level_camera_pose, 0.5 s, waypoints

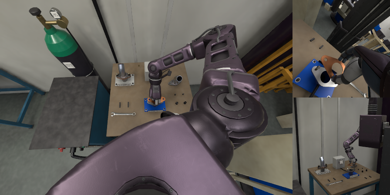R 62 598 257, 0 100 0, 4 0 -100, 45, tips 13 10 104, 20 67 105, 5 70 105, -8 36 47, -18 35 43. Base. Head -32 66. Camera 734, 0 91 41, 100 0 0
R516649314500600500504500400045t500500500i500500500m500500500r500500500l500500500 B500500500 E500500

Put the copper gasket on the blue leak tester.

R516653317500600500505500400031t501518497i499492499m500490498 E501500
